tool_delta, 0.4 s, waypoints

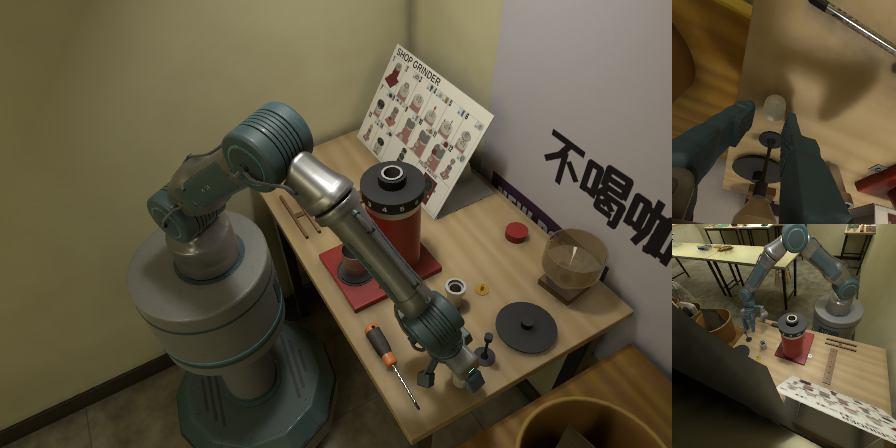R 149 951 488, 26 95 17, -55 0 83, 37. Base. Camera 980, -7 73 68, 100 10 0

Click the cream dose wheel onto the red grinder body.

R503498509500500501495 B500500500
